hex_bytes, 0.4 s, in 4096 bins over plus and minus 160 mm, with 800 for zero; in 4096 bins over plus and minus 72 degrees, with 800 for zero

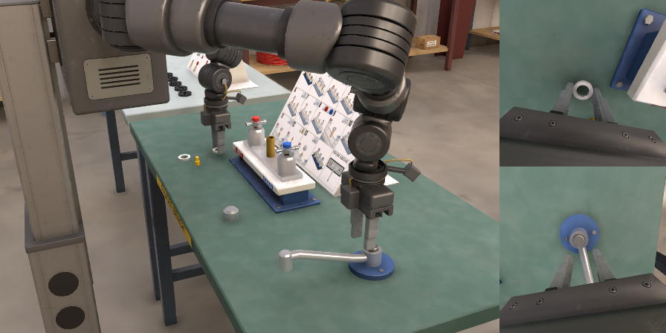R 203 569 900, 0 100 0, 35 0 -94, 37. L -107 619 1488, 0 100 0, 36 0 -93, 35. Base. Camera 1505, -1 42 91, 100 2 0

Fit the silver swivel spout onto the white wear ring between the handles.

800800800800800800A9B8518F5409800800800C60800800800
